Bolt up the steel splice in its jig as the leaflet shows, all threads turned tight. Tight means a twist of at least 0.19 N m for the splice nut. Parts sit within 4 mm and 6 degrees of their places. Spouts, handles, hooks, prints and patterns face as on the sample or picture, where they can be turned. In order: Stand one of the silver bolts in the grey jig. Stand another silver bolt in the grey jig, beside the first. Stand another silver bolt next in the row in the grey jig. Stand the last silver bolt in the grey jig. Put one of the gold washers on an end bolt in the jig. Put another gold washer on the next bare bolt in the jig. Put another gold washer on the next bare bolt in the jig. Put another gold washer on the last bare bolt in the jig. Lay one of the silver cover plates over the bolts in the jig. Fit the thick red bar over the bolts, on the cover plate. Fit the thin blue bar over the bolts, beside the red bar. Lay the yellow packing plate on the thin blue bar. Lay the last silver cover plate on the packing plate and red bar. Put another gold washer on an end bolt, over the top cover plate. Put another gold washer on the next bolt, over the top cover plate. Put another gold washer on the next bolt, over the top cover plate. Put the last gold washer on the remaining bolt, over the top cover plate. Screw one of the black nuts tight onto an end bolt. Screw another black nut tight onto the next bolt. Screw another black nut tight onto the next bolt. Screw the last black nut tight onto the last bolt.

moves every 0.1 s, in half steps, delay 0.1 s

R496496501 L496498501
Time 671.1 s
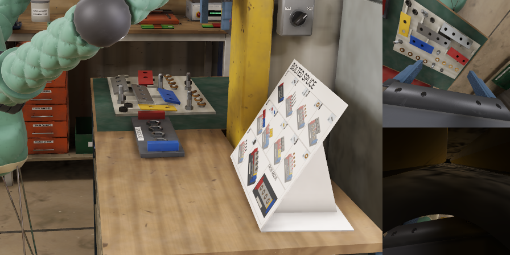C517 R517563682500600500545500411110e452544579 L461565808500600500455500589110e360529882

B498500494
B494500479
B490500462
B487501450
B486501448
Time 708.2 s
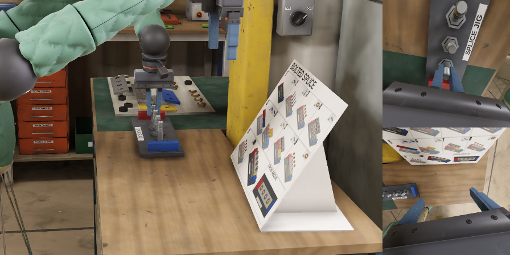C517 R517563584500600500528500404110e412564544 L476631696500600500401500488015e431529805

hold
hold
L496492500
L496470500
L498446502500500500513
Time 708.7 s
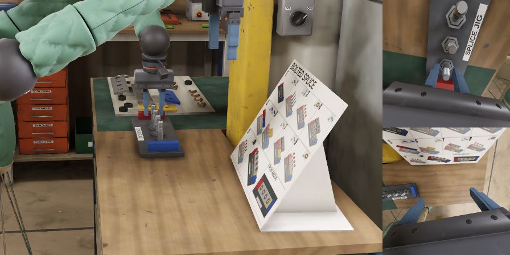C517 R517563584500600500528500404110e411564544 L476631696500600500401500488032e431529805

L502426510
L510424522500498500500e486484512
L527448548500494500500e488494526
L543478573500494500500e497512540
L552502589500492500500e503526548
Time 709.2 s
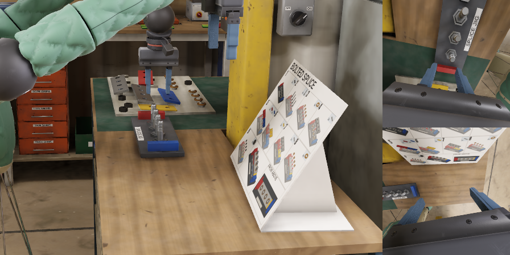C517 R517563584500600500528500404110e412564544 L480616703500600500401500485045e426524811

L554508587500492500500e505528546
L554510589500492500500e505528542
L552510587500494498500
L550510585500492498500
L552510589500492500500
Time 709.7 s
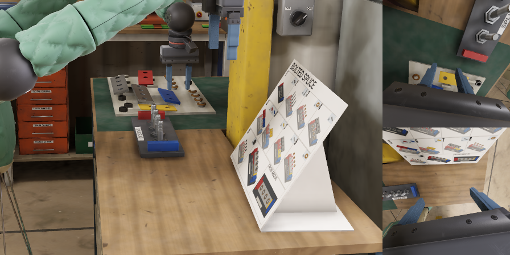C517 R517563584500600500528500404110e411564544 L494619726500600500402500479045e424529825

L552508591500492500500
L552510587500494500500e504528526
L549512581502494498500
L545512575502492498500
L529516554
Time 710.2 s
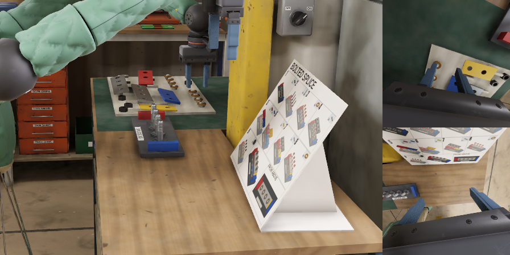C517 R517563585500600500528500404110e411564544 L508623748500600500404500473045e422535836

L517518532
L504512514
hold
hold
hold
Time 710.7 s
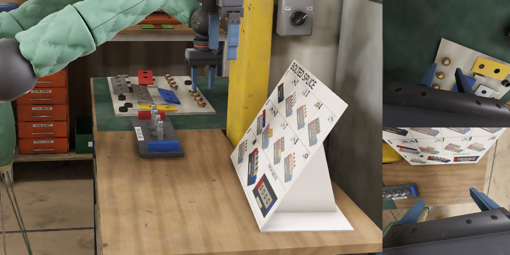C517 R517563584500600500528500404110e411564544 L512626754500600500404500471045e423539840

hold
L498518502
L498536502
L498548502
L498546500e524526490
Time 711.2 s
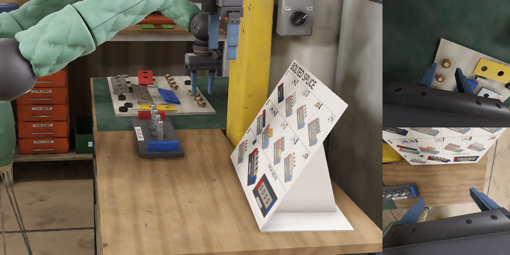C517 R517563585500600500528500404110e411564544 L512631754500600500404500471045e424541840

L496538500e520522490
L498520500e518518490
L498508502e514516492
Le512512492
hold
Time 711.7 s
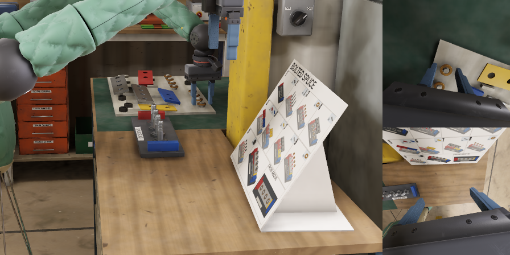C517 R517563584500600500528500404110e411564544 L512639754500600500404500471045e426544840

L498496502500500500460
L498498502500500500460
L498498502500500500460
L496498502500500500471
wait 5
L496472496
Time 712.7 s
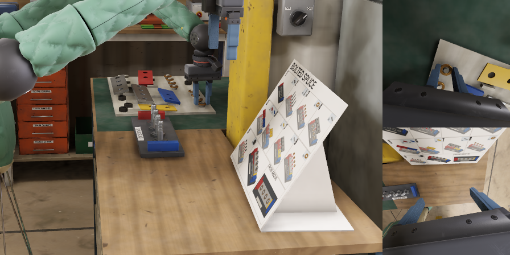C517 R517563584500600500528500404110e411564544 L512639754500600500404500471028e426544840

L494448488
L485442460
L475452428498502500500e517480450
L468468407500504500500e525482434
L468480403500504500500e529490431
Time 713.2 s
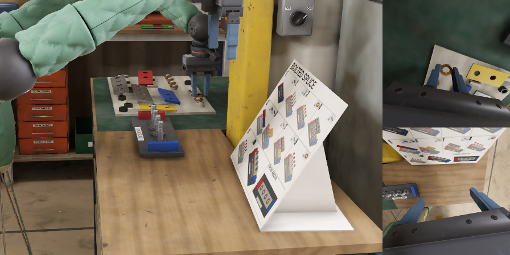C517 R517563585500600500528500404110e411564544 L509629746500600500404500472028e425539835

L466486399500504500500e531496429
L468484403498504500500e529496429
L466484401498504500500
L466482401500504500500
L466484401500504500500
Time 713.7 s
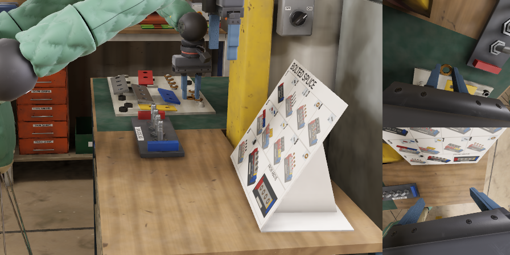C517 R517563585500600500528500404110e411564544 L502625719500600500403500475028e430534819

L468484401500504500500e525500418
L468484401500504500500e521498416
L466484401498504500500e521502414
L464486399498504500500
L468484403500504500500
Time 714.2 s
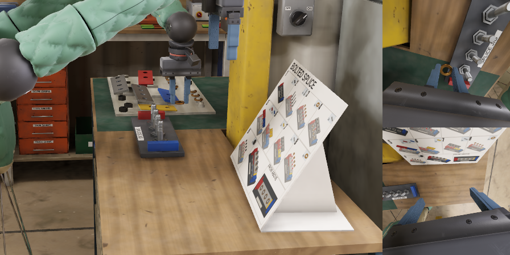C517 R517563584500600500528500404110e411564544 L493621692500600501402500479028e433531799

L466484401500504500500
L466484403500504498500
L466486401498504498500e510508408
L470490411498504500500e508512412
L477502436e511520432
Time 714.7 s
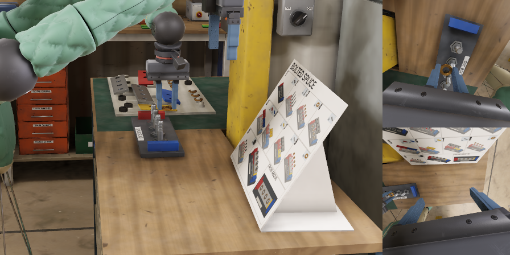C517 R517563584500600500528500404110e411564544 L485618665500600501402500482028e435530778

L485510464e513524454
L494508486e512520474
Le510516482
hold
hold
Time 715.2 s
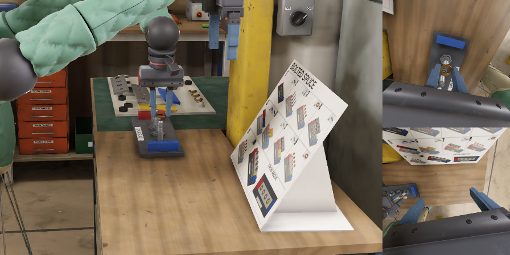C517 R517563585500600500528500404110e412563544 L482620656500600500401500483028e436531770

hold
hold
L498508504
L498522504
L496530502
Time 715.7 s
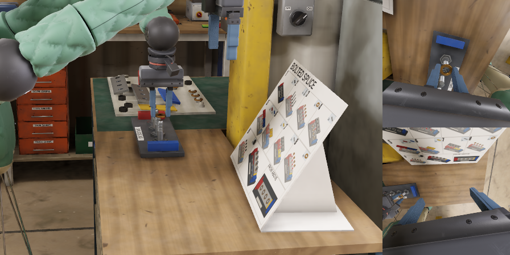C517 R517563584500600500528500404110e412563544 L482621656500600500401500483028e436531770

L496534502
L498544502502500498500
L498552502
L498546502
L498530502
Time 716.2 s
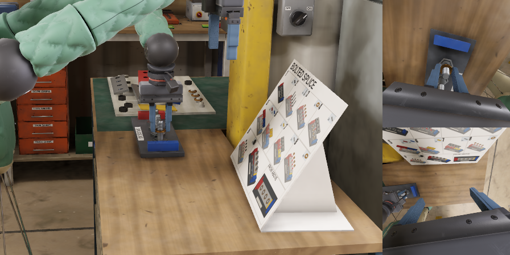C517 R517563584500600500528500404110e412563544 L482632656500600501401500483028e438536768

L498512502
hold
hold
hold
L498498502500500500515
hold
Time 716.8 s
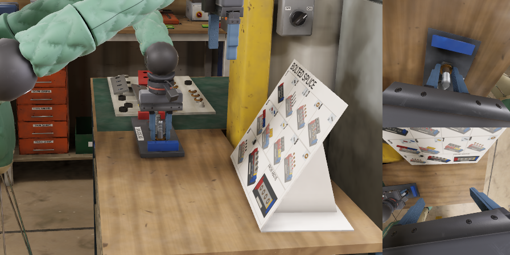C517 R517563584500600500528500404110e412563544 L482636656500600501401500483028e440537768

hold
hold
L496492500
L496468500
L498440504
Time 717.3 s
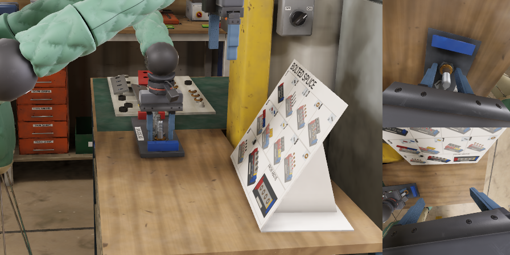C517 R517563584500600500528500404110e412563544 L482636656500600501401500483043e440537768

L502420518498502500500e490480512
L505416536
L513444570500502500500
L522476598500504500500
L526498612500506500500
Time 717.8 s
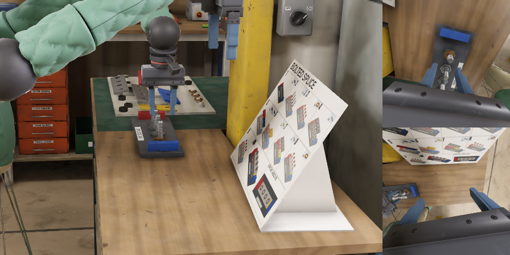C517 R517563584500600500528500404110e412563544 L484620663500600500401500485043e436530777

L526500612e501512578
L524502610500504500500e497512574
L522500610500506500500e495514574
L524500610502506500500
L524500612502504500500
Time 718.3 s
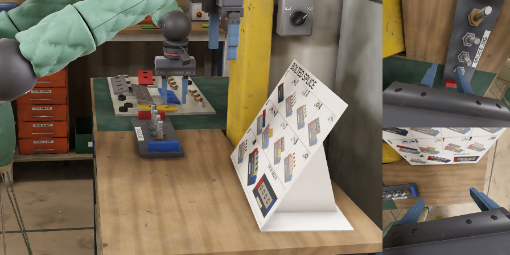C517 R517563584500600500528500404110e411564544 L491620693500600500401500490043e433531801

L524502610500504500500
L526502614500504500500
L524500612500506500500e487520566
L524500612
L524500612500504500500
